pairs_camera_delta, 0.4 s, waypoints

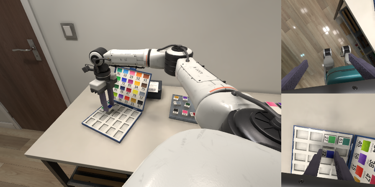R -163 65 651, 0 82 57, 46 -51 73, 37. L -236 156 54, 0 82 57, 57 -47 67, 128. Base. Head -55 35. Camera 477, 0 -82 -57

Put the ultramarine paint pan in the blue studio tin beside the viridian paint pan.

R: position x=+0 y=+9 z=+6 rotation rx=+0.0 ry=-0.1 rz=+0.0 grip=-5 | L: position x=+0 y=+0 z=+0 | base forward=+0 left=+0 turn_left=+0.0 | head pan=+0.1 tilt=+0.0
